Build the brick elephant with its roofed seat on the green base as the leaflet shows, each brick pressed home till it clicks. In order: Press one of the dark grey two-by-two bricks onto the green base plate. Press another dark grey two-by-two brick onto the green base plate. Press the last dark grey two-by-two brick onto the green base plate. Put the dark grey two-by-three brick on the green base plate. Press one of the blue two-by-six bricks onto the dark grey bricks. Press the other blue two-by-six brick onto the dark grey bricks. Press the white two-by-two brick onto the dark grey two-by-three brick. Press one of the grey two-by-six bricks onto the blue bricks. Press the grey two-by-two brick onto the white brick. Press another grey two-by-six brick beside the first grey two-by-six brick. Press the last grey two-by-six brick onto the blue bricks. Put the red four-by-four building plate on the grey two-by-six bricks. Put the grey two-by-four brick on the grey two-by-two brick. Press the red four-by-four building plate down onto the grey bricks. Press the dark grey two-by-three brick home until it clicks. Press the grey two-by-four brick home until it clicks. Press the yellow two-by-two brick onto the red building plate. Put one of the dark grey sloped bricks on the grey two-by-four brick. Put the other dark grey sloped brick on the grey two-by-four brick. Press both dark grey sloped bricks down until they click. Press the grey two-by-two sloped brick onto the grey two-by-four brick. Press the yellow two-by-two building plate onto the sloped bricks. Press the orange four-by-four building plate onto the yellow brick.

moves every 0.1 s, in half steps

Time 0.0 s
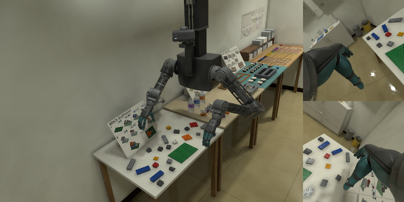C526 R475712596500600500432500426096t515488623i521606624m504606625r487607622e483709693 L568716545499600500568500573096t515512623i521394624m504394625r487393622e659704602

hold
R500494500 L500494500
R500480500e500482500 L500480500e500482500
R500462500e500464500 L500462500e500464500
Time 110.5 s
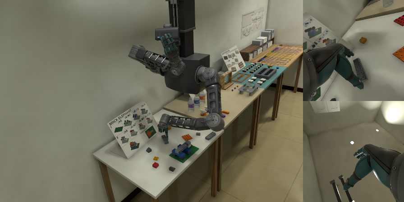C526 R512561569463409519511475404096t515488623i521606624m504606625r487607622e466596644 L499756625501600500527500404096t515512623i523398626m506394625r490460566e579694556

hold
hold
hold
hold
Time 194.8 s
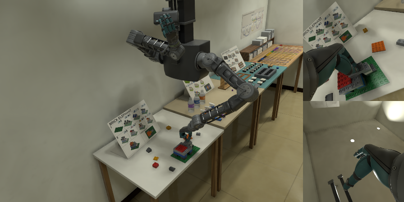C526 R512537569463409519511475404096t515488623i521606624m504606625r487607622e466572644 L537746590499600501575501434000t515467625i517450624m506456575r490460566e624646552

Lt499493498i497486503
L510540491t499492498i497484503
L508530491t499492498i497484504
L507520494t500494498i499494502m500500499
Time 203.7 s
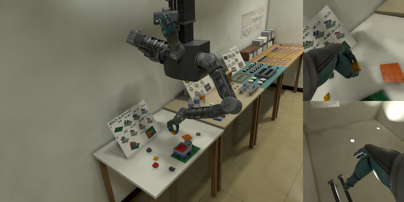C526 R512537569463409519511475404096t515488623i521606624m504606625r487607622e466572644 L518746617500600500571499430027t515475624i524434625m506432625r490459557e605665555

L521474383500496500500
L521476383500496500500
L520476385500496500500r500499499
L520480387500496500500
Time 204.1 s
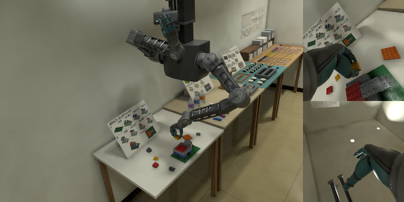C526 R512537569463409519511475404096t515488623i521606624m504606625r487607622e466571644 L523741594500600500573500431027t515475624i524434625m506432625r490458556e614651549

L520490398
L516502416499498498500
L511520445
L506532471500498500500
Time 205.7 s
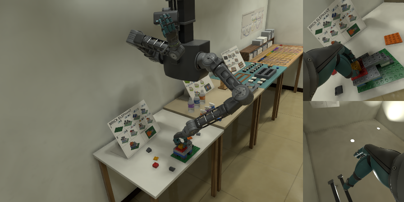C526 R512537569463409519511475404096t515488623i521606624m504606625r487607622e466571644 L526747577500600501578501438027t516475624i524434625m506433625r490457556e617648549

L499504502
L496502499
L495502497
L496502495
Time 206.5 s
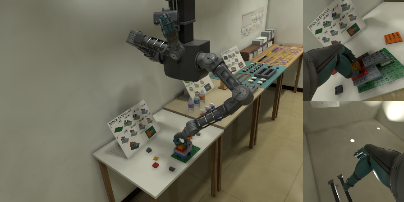C526 R512537569463409519511475404096t515488623i521606624m504606625r487607622e466571644 L526747576499600501578501438027t516475624i524434625m506433625r490457556e617648549

L500504506
L498504507
L495504504
L496504499
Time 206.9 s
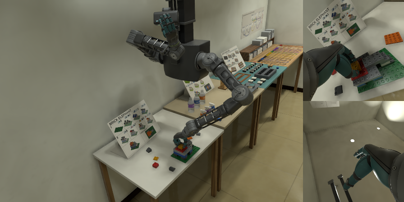C526 R512537569463409519511475404096t515488623i521606624m504606625r487607622e466571644 L526747577500600501578501438027t516475624i524434625m506433625r490457556e616648549

L497504497
L501504496
L502504499
L502504501500498500500
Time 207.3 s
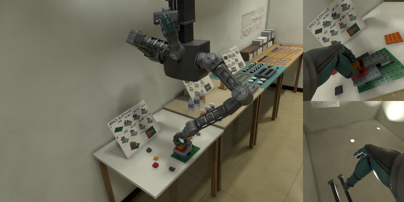C526 R512537569463409519511475404096t515488623i521606624m504606625r487607622e466571644 L526747576499600501578501438027t516475624i524434625m506433625r490457556e616648549

hold
hold
L502508501t501479494i498511497m499509497
L502512501t502473491i497514496m499512496
L502516501t502472490
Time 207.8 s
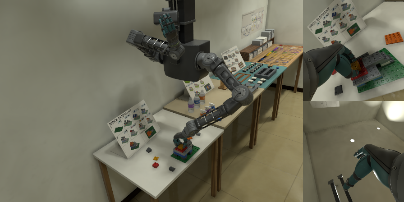C526 R512537569463409519511475404096t515488623i521606624m504606625r487607622e466571644 L526748576499600501579501438026t515475624i524434625m506433625r490457556e616648549

L501518502t503472490i498515495m500512495
L501516502
L501518502
L502518501i498515496
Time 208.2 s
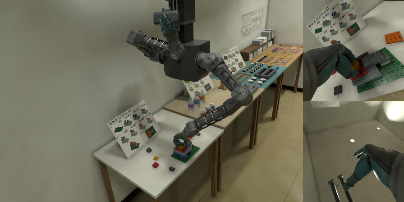C526 R512537569463409519511475404096t515488623i521606624m504606625r487607622e466571644 L526748576500600501579501438026t516475623i524435625m507433624r490457556e616649549

hold
L502510501
L502504501
L502502501
hold
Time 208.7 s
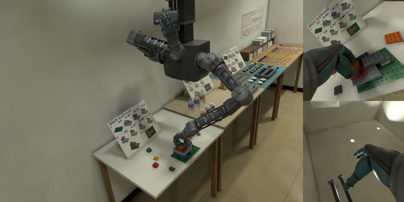C526 R512537569463409519511475404096t515488623i521606624m504606625r487607622e466572644 L526748576500600501579501438026t515475624i524434625m507433624r490457556e616649549

hold
L502502501t502478494i498511497m499509497
L502500501t501493498i499504499m500503499
L501496502t500501500i500499500m500499500
L500488500t500503500i500497500m500497500
L500468500t500504500i500495500m500495500
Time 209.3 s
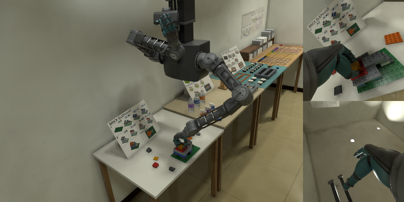C526 R512537569463409519511475404096t515488623i521606624m504606625r487607622e466571644 L526747577500600501579501438030t515477624i524433626m506431625r490457556e617648549

L499452498t500508500i500489499m500491500r500502504
L499462498t500506501i500492500m500494501r500503506
Lr500502508
L499498502
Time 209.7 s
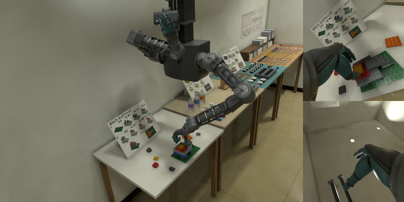C526 R512537569463409519511475404096t515488623i521606624m504606625r487607622e466571644 L526740576500600501579501438046t515484624i524423625m506423625r490460562e619645549

Lt500499500r500500504
hold
Lt500501500i500499500m500500499
Lt500507501i498492501m499510495
Lt500517501i496481501m499523480
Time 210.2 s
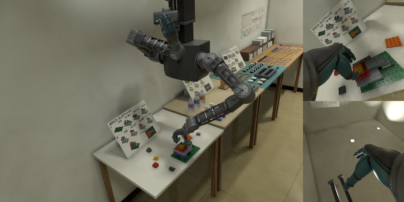C526 R512537569463409519511475404096t515488623i521606624m504606625r487607622e466571644 L526740577500600501579501438047t515485625i523421626m506426624r490460565e619645549

Lt500523500i494479500m499530462
Lt500522498i494483498m500521457
Li497489497m500510472
Li497494498m501502487
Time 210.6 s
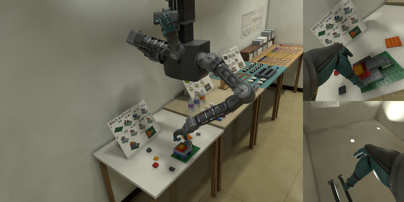C526 R512537569463409519511475404096t515488623i521606624m504606625r487607622e466571644 L526740577500600501579501438069t515510624i517398625m505456579r490460566e619645549

Lm501500496
hold
Lm500500499
L490492503500502500500t500484502i500511502
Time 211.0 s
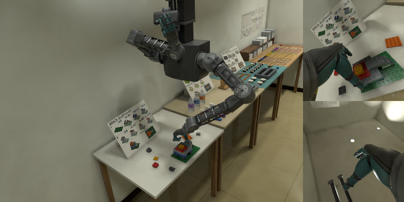C526 R512537569463409519511475404096t515488623i521606624m504606625r487607622e466571644 L526740577500600501579501438071t515512623i515395624m506456575r490460566e619645549

L471476509500504500500t500483502
L443474519500506500500t500485501i500515501
L417492529500508500500t500490500i500511500e425526485
L400514536500510500500t500491500i500510500
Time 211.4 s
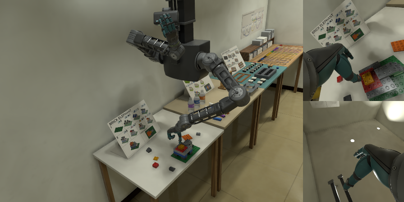C526 R512537569463409519511475404096t515488623i521606624m504606625r487607622e466571644 L514738581500600501575501434043t515493625i515413626m506456575r490460566e611648547

L394526538500510500500t500494500i500504500
L397530539500510500500t500496500i500504500
L397532539498510501500i500504500
L396532537498510501500t500502500i500499500
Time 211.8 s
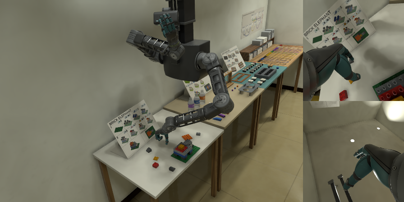C526 R512537569463409519511475404096t515488623i521606624m504606625r487607622e466571644 L492744588500600501571500429035t515487625i515418626m506456575r490460566e589657548

L396532537498510501500t500494499i500506499m500500499e392534528
L404534535500508500500t500499500i500502500m501500500e396530535
L412536533498508501500t500494499i500508499m500500499
L428540526498508501500t500502500i500499500m500500501
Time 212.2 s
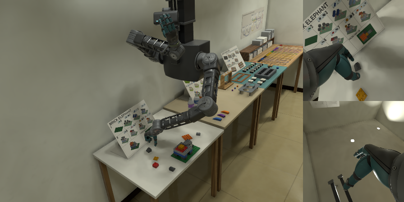C526 R512537569463409519511475404096t515488623i521606624m504606625r487607622e466572644 L473750595501600500566500425030t515484624i515423625m506456574r490460566e568664555

L449546519m499500500
L474538510500504500500
L491520505
Lm501500500
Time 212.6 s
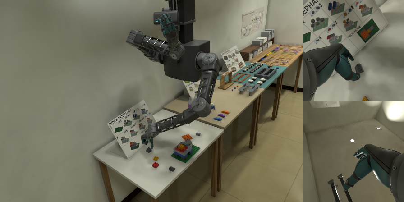C526 R512537569463409519511475404096t515488623i521606624m504606625r487607622e466572644 L468756597501600500564500423033t515487624i515420625m506456574r490460566e560669562

hold
hold
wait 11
L498500499
hold
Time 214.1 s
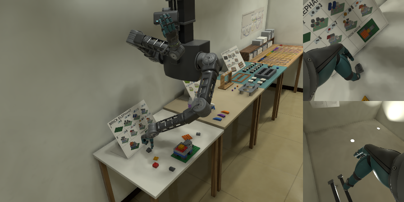C526 R512537569463409519511475404096t515488623i521606624m504606625r487607622e466572644 L468757597501600500564500423034t515487624i515420625m507456574r490460566e560669562

hold
hold
L499520502t500495500i500505500
L497538505499502502500
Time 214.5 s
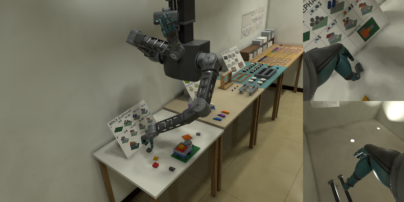C526 R512537569463409519511475404096t515488623i521606624m504606625r487607622e466572644 L468759597501600500564500423031t515485624i515422625m507456574r490460566e560669562

L498544507t500495500i500505500
L499532502t500496500i500505500
L500518500t500496500
L500508500t500496500i500504500
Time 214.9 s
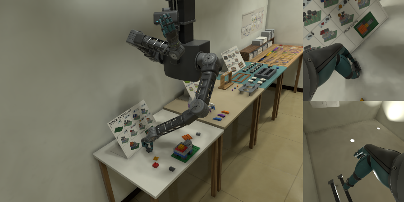C526 R512537569463409519511475404096t515488623i521606624m504606625r487607622e466572644 L467764598499600500563500423023t515480624i515428625m507456574r490460566e558673567

Lt500496500i500504500
Lt500496500i500504500
Lt500496500i500504500
Lt500495500i500504500
Lt500497499i500503499
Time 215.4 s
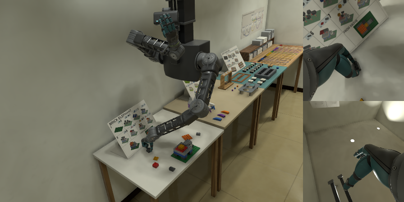C526 R512537569463409519511475404096t515488623i521606624m504606625r487607622e466572644 L467765598499600500563500423017t515475625i515432626m507456574r490460566e558673567

L502496499t500490498i501509498m500500498r500499499
L506482498500506500500t501484495i502516495m500500497r500500497
L516464497500514500500t501482495i502518495m500500497
L540458494500530500500t502482495i503518495m500500497r500500497e521476466
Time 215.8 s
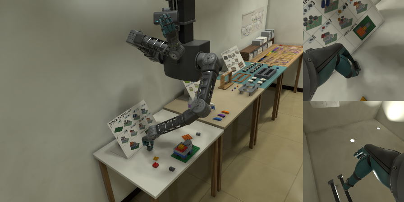C526 R512537569463409519511475404096t515488623i521606624m504606625r487607622e466572644 L469760597499600499558500419014t515474624i515433625m507456571r490460563e560671565

L565462493500546500500m500500497r500500497e531474464
L585468491501558498500m500500497e537476464
L596468492501564498500m500500497r500500497e540478465
L602468492502566499500e540474467
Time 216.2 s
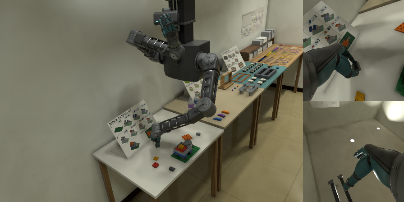C526 R512537569463409519511475404096t515488623i521606624m504606625r487607622e466572644 L487753596499600499522500402014t515474624i516433625m507456568r490460559e567667557

L606466491502568499500m500500497r500499497
L605468489499570498500
L606470491499570498500m500500497r500499498
L604470492499568498500
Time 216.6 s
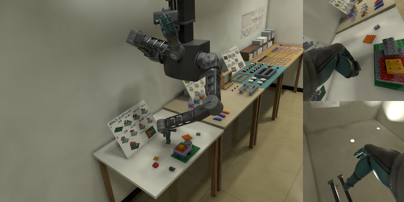C526 R512537569463409519511475404096t515488623i521606624m504606625r487607622e466571644 L508747594499600499475499403014t515474624i516433625m507456564r490459557e575661551

L603472490501566498500
L593476491501560498500m500499499r500498499e527472479
L581486492499554498500e522476483
L557504495499538498500e510488493
